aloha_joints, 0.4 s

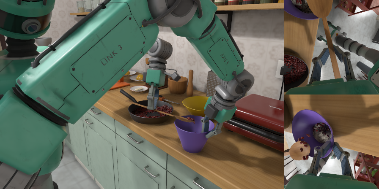R joints 132 -12 13 83 25 -50 -12, 550 -50 96, -8 33 -94, 21 -92 -34, 7. L joints 111 35 74 107 -53 -72 23, 415 108 148, -26 -29 -92, -60 -70 39, 16. Torso joints 292. Base. Camera 140 -589 469, 30 89 -34, 94 -33 -2
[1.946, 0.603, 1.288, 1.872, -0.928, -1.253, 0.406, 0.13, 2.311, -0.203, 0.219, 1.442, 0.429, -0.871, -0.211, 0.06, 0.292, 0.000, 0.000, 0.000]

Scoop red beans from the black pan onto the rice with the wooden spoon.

[1.846, 0.581, 1.335, 1.682, -0.684, -1.402, 0.339, 0.00, 2.310, -0.203, 0.219, 1.441, 0.429, -0.873, -0.210, 0.00, 0.292, 0.000, 0.000, 0.000]
